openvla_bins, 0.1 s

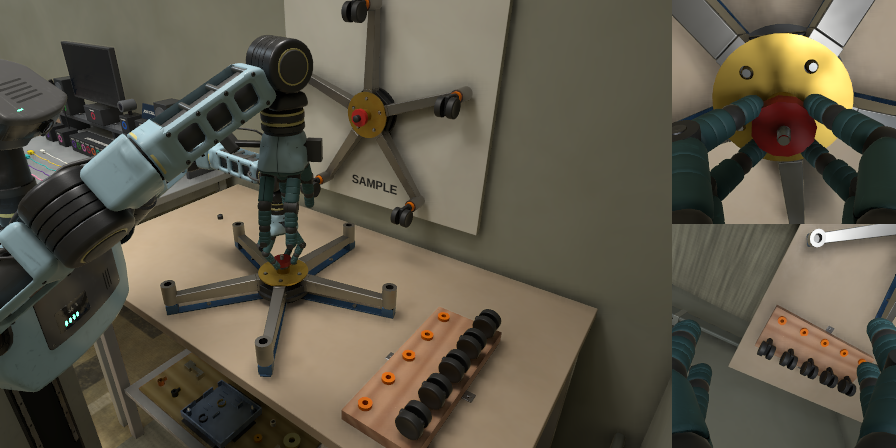R -71 -10 704, 1 89 46, 15 -46 88, 112, tips 19 -66 131, 19 66 131, -19 66 131, -19 -66 131. L -133 85 1159, 1 88 47, -88 22 -41, 26, tips 20 21 130, 19 -22 130, -19 -21 130, -19 20 131. Base. Camera 715, -1 -89 -46

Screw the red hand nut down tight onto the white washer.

128 128 128 128 128 128 255 128 128 128 128 128 128 128 128 128 128 128 128 128 128 128 129 131 130 27 128 128 128 128 128 128 128 128 128 128 128 128 128 128 128
